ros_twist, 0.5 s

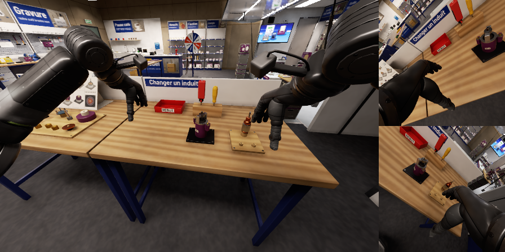R 455 -162 218, 0 0 -100, 100 0 0, 96, tips 15 -12 123, 21 106 124, 4 106 125, -13 107 122, -28 104 102. L 568 237 211, 0 0 -100, -100 0 0, 96, tips 15 12 123, 21 -106 124, 4 -106 125, -13 -107 122, -28 -104 102. Base. Head 5 24. Camera 164 8 414, 83 8 -55, 9 -100 -1

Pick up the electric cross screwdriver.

right_twist: {linear: {x: -0.003, y: 0.000, z: 0.031}, angular: {x: 0.00, y: -0.01, z: 0.00}}
right_gripper: {position: 0.096}
right_thumb: {thumb_x: 0.000, thumb_y: 0.000, thumb_z: 0.000}
right_index: {index_x: 0.000, index_y: 0.000, index_z: 0.000}
right_middle: {middle_x: 0.000, middle_y: 0.000, middle_z: 0.000}
right_ring: {ring_x: 0.000, ring_y: 0.000, ring_z: 0.000}
right_little: {little_x: 0.000, little_y: 0.000, little_z: 0.000}
left_twist: {linear: {x: -0.003, y: 0.000, z: 0.032}, angular: {x: 0.00, y: -0.01, z: 0.00}}
left_gripper: {position: 0.096}
left_thumb: {thumb_x: 0.000, thumb_y: 0.000, thumb_z: 0.000}
left_index: {index_x: 0.000, index_y: 0.000, index_z: 0.000}
left_middle: {middle_x: 0.000, middle_y: 0.000, middle_z: 0.000}
left_ring: {ring_x: 0.000, ring_y: 0.000, ring_z: 0.000}
left_little: {little_x: 0.000, little_y: 0.000, little_z: 0.000}
cmd_vel: {linear: {x: 0.000, y: 0.000}, angular: {z: 0.000}}
head: {pan: 0.00, tilt: 0.00}
